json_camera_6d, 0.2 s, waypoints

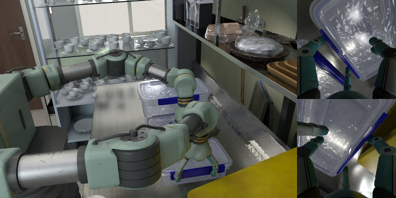R 148 230 839, 2 78 63, 16 62 -77, 118, tips 0 -70 147, 59 29 148, -58 30 147. L 153 169 965, 9 98 20, 13 19 -97, 118, tips 0 70 147, 59 -31 147, -59 -28 147. Base. Camera 645, -5 -90 -43
{"right": {"position": [0.148, 0.230, 0.839], "rotation": [0.987, -0.112, 0.114, 0.159, 0.619, -0.769], "gripper": 0.118, "thumb": [0.000, -0.070, 0.147], "index": [0.059, 0.029, 0.148], "middle": [-0.058, 0.030, 0.147]}, "left": {"position": [0.153, 0.169, 0.965], "rotation": [0.987, -0.115, 0.113, 0.133, 0.186, -0.974], "gripper": 0.118, "thumb": [0.000, 0.070, 0.147], "index": [0.059, -0.031, 0.147], "middle": [-0.059, -0.028, 0.147]}, "base": [0.000, 0.000, 0.000]}

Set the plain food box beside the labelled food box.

{"right": {"position": [0.149, 0.230, 0.839], "rotation": [0.988, -0.106, 0.116, 0.157, 0.623, -0.766], "gripper": 0.120, "thumb": [0.000, -0.070, 0.147], "index": [0.060, 0.030, 0.148], "middle": [-0.060, 0.035, 0.146]}, "left": {"position": [0.153, 0.163, 0.962], "rotation": [0.987, -0.115, 0.116, 0.136, 0.185, -0.973], "gripper": 0.120, "thumb": [0.000, 0.070, 0.147], "index": [0.060, -0.034, 0.146], "middle": [-0.058, -0.026, 0.148]}, "base": [0.000, -0.001, 0.000]}
